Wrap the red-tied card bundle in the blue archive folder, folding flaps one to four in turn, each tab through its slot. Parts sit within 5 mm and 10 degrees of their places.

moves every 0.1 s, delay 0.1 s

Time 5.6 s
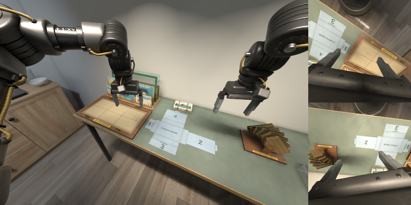C538 R577573327500600500400500509110e617497280 L468582348500600500400500510110e414506317

hold
B502500495
B508500483
B515500467
R503501501 L503501502 B522499451
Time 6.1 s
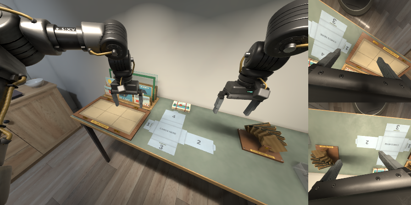C538 R577572328500600501400500509110e617497281 L468581348500600500400500510110e414506316

B528498439
B532498431
R502501500 B533498431
B532498431
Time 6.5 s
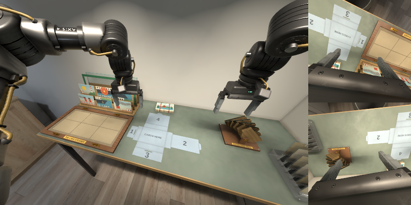C538 R577573327500600500400500510110e617497279 L468582348500600500400500510110e414506317

L500499499 B529498436
B525498444
B519499458
R499499499 L499499499 B512499475
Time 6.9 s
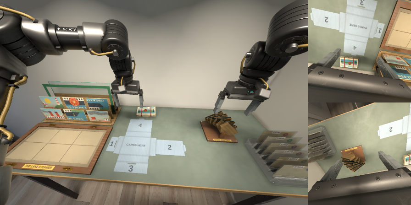C538 R577573327500600500400500510110e616497280 L468582348500600500400500510110e413506315

L496499498
R496498499
hold
hold
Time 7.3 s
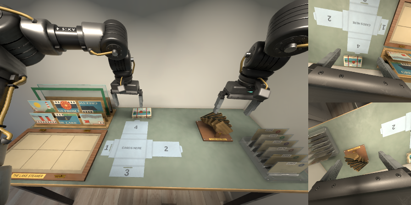C538 R577573327500600500400500509110e617497280 L468582348500600500400500510110e415506318

hold
hold
hold
hold
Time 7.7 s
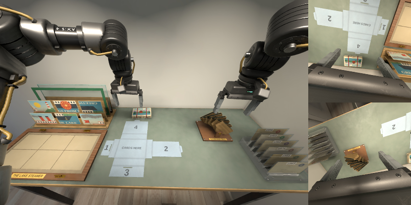C538 R577573327500600500400500509110e617497280 L468582348500600500400500510110e414506317

R491500498500488499486e489489499 L501500508500505500500e506495499
R482502497500475497462e480485502 L503501517500511500500e514491497
R473506496499462496500e473487508 L505502526500516500500e522488496
R468511496498455495460e471492514 L504504531500520500497e526493499
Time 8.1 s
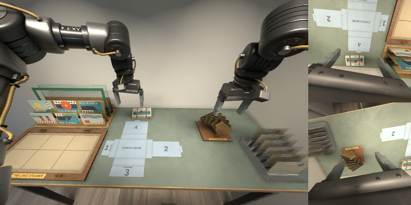C538 R570574326503600500402503479076e610493281 L469582354500600500403500522110e419503317

R468516496497451495472e470495517 L505506535500522500500e528500504
R471521496496451495462e470498519 L505509534501522500497e527506507
R475526496495451495500e471502520 L506512533501521500500
R478529497494451495466e471505521 L505515531501521500500
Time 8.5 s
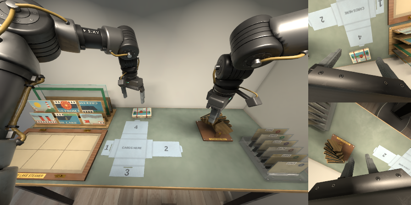C538 R560581325510599500432507427027e601491286 L470585366500600500412500548105e428503318

R481531497493450495500e471508522 L505519529500522500500
R483533497492450495500e471511521 L504522528500522500500e523523512
R486534498491451495500e472513521 L504524526501522500500e520527513
R488535498491451495500e472515521 L503526523501522500500e517529513
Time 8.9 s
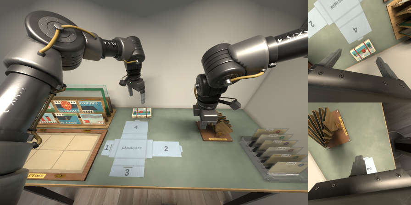C538 R551596323519598500504499400000e585496297 L472594379500600500433500575105e441513324

R490535498490452496500e472516520 L503528520501522500500e517528511
R491536498488451496500e471518519 L503530517500522500500e516530510
R493536499487452495500 L503531515500521500500e514531509
R494536499487452495500 L502532513500521500500e513531508
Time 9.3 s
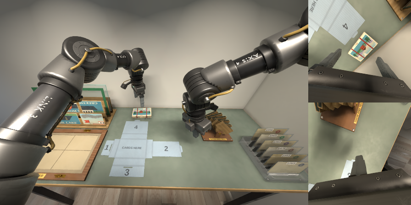C538 R548608323525597499559484421000e577501303 L474604386500600499456500590105e446522328

R495537499486452496500e480532521 L502533511501522500500e510531507
R496536499486453496500e484536521 L502533509501521500500e509530506
R497530499488461496500e489534518 L501528507501517500500e507525504
R498524499490470497500e491528513 L501522504500514500500
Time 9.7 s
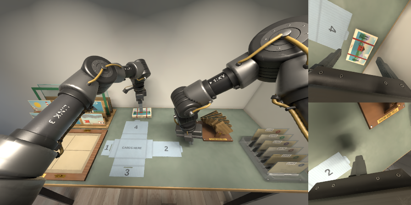C538 R546625322533594500593468484000e566516313 L474619390500600500487500599105e452538331

R499515499494483498500 L500514501500508500500
R500509500 L500508500
R500504500 L500504500
R500502500 L500502500
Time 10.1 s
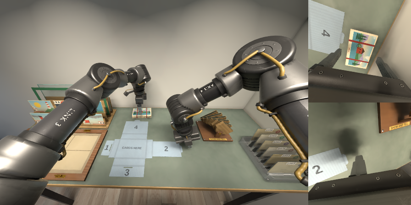C538 R546629323535594500594465500000e564521315 L474623391500600500494500600105e453541331

hold
hold
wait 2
R500500500
L501505500
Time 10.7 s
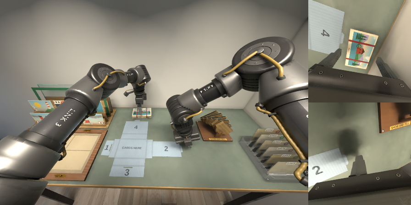C538 R546630323534594500594466499000e564521315 L474624391500600500494500600105e453541331

L503515500e505515501
L503524500e506523502
L502526500
L500521500500500500494
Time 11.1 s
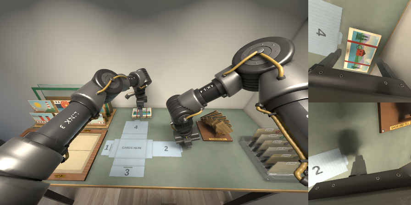C538 R546630323534594500594466499000e564521315 L475632391500600500494500600105e454548332

L500514500
L500507500
hold
hold
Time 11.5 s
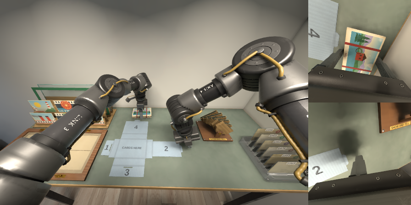C538 R546630323534594500594466499000e564521315 L475635391500600500494500600099e455551332

L500500500500500500487
hold
hold
L500501500
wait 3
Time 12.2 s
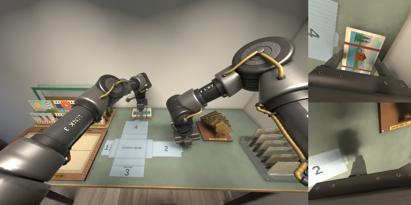C538 R546630323534594500594466499000e564521315 L475635391500600500494500600089e455551332

hold
L500500499
L499491494
L498481487500501500500
L496475474
L496477461500501500500
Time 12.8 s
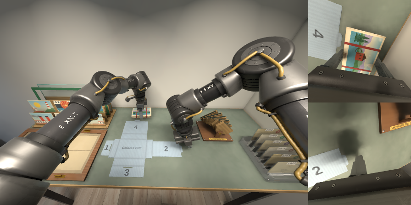C538 R546630322534594500594466499000e564521315 L475632388500600500494500600089e450546332

L495481453500502500500e447473498
L494487450e453480496
L494493448e459486495
L494496448499501499500e466492495
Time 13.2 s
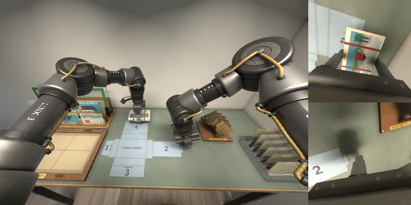C538 R546630323534594500594466499000e565521315 L473625372499600501496499600089e430536332

L494499447e471495495
L494501447499502500500e475496495
L494503448
L494506448
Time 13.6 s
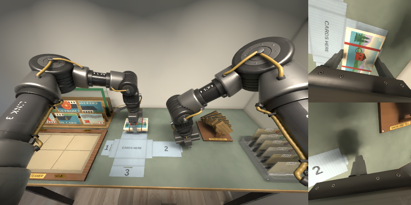C538 R546630323534594500594466499000e565521315 L471624351500600501498499600089e418533330

L494509449499501500500
L493512451
L495514460499501500500
L497516470
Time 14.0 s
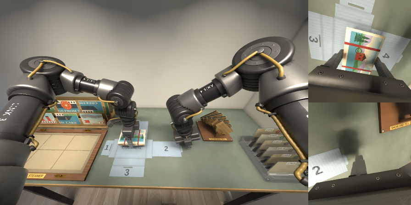C538 R546630323534594500594466499000e564521315 L468627331500600501500499600089e412535329

L499514484e505506502
L499509494e503504501
L500504499
L500502500
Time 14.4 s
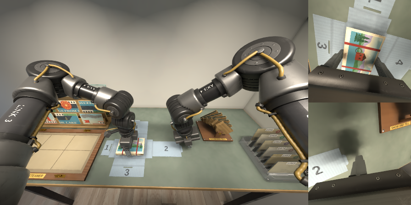C538 R546630323534594500594466499000e564521315 L468633323500600500500500600089e413538330

L500501500
hold
hold
L500500500500501500500
R501500499 L501500500 B500500502
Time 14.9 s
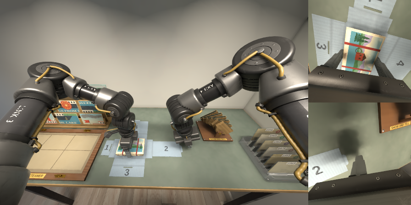C538 R546630323534594500594466499000e564521315 L468633323500600500500500600089e413539330

R503500498500501500500 L502499501 B500500505
R504500498 L503499501 B500500509
R504500498500501500500 L504499501500501500500 B500500512
R505500497500501500500 L506500501500502500500 B500500515
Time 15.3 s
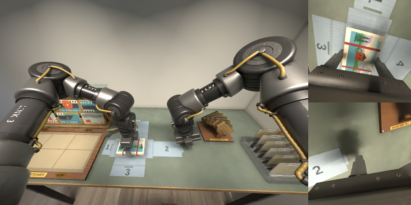C538 R547630322534594500594466499000e565521315 L468633323500600500501500600089e413539330

R507500496500502500500 L508500502500502500500 B500500518
R510500495500503500500 L510499502500503500500 B500500520
R512499494500503500500 L512499502500503500500 B500500521
R513499493500504500500 L514499503500504500500 B500500522
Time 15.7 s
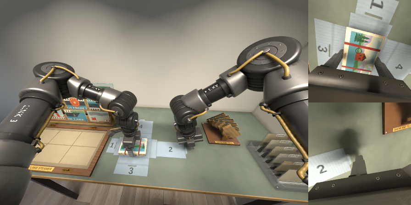C538 R549630321534594499594466496000e568521315 L471633324500600500504500600089e417539331

R514500492500504500500 L515500503500504500500 B500500523
R515500492500504500500 L516499503500504500500 B501500523
R516500491500504500500 L517499503500504500500 B501500522
R516500491500505500500 L517499503500504500500 B500500521
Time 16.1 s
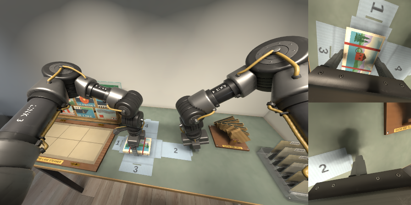C538 R555630318534594497594466491000e574521315 L477633325500600500510500600089e422539332

R515500491500505500500 L516500502500504500500 B500500520
R513499490500504500500 L515500501500504500500 B500500517
R513499491500504500500e511496497 L515500501500504500500 B500500514
R512500492500503500500 L514500502500504500500 B500500511
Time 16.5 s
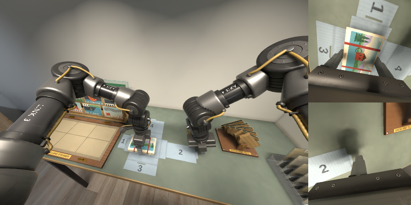C538 R561629314534594495593466485000e580521314 L484633326500600500515500599089e429539333

R510500493500503500500 L512499501501503499500 B501500507
R508500494 L509499501500502500500 B500500504
R507500496500502500500 L507499500500502500500
R505500497 L506499500
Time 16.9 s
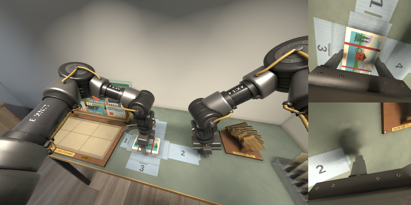C538 R565630311533594493592466481000e584520312 L489634327500600500520500598089e434540333

R503500497500501500500 L505499500
R502500498 L503500500500501500500
hold
hold
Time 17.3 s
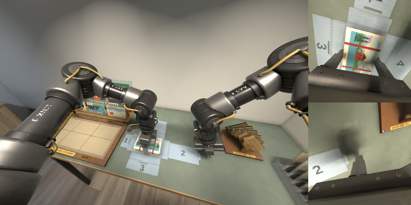C538 R567630310533594493592466480000e585520312 L491634327500600500521500598089e435540333

hold
R501500500 L501502501
R501501501 L503505502500501500500
R502502501 L502506502
R502502502500501500500e507507501 L501504501500500500506
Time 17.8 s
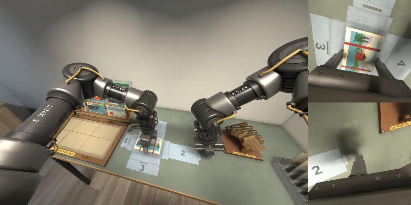C538 R567630311533594493592466480000e586520312 L491635327500600500522500597089e436541333

R503502502 L500502500
R503502502 L500502500
R503502502 L500502500
R502502501 L500502500
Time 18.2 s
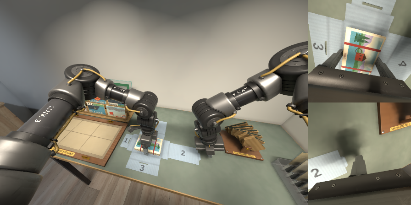C538 R568631311533594493592466479000e588523312 L491636327500600500522500597095e436542333

R502502501 L500504500
R501502501 L500506500
R501505501500501500500 L504506500
R500508501 L509506501
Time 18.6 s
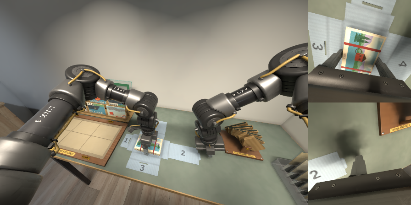C538 R569632312533594493592466479000e589523313 L492636328500600500522500598095e436542334

R500509501 L514506502
R501508501 L516507502
R501507501 L515507502
R501505501 L513507501
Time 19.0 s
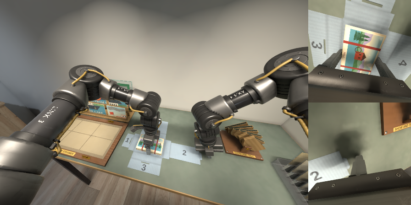C538 R569635312533594493591466479000e588526314 L495636329499600500522500598095e440543334

R501504501
R501503501 L505508500
R501504501 L503508500
hold
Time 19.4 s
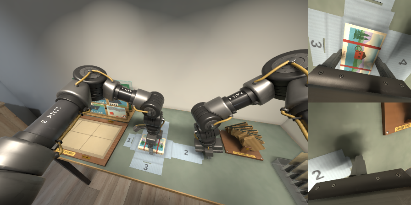C538 R569636312533594493591466479000e589527315 L498636329499600500522500598095e443543334

hold
R497501500500499501500 L502508500
R494498500500498501500 L501508499
R491499501 L500507499
R492500502
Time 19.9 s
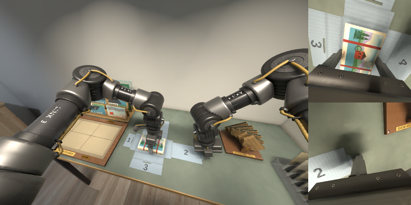C538 R567635312533594493592467480000e587527315 L497636329499600500522500598095e442543333

R495502502
R498502501
R500503501
hold
hold
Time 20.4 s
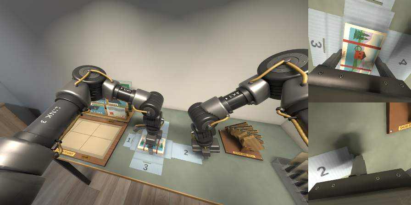C538 R566636312533594493592466480000e585527315 L497636329500600500522500598095e442543334

R497502501
R494501502
R493501502 L501507499
hold
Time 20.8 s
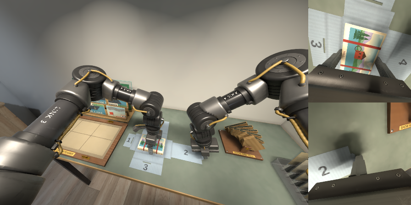C538 R564636312533594493592466480000e584528316 L497636329500600500522500598095e442543333

R497500501
R497499501
R497498501
R497497501
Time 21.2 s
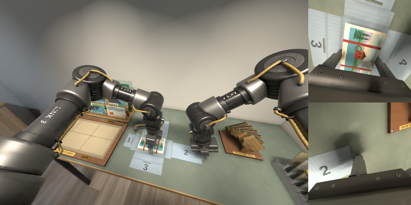C538 R564636312534594493592466480000e583527316 L497636329499600500522500598095e442543333

R496497501
R497498501500500503500
R500500501501500507500
R504502499502500511500e539504490
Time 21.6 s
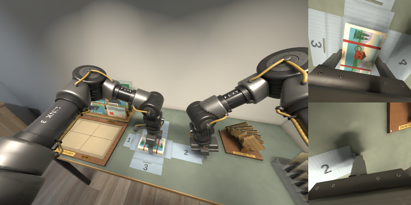C538 R564634312532595493592468480000e584526315 L497636329500600500522500598095e442543333

R504504499503500513500e547512488
R502506500503500513500
R499505502502500509500
R496502502501500506500
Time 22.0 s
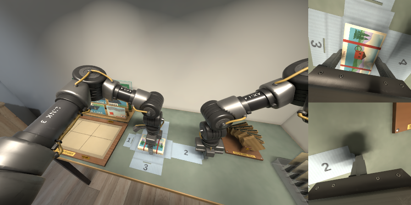C538 R565636312515599497597485479000e602530310 L497636329499600500522500598095e442543333

R495499502501500504500
R495497502501500504500
R494497502
R493498502500500503500
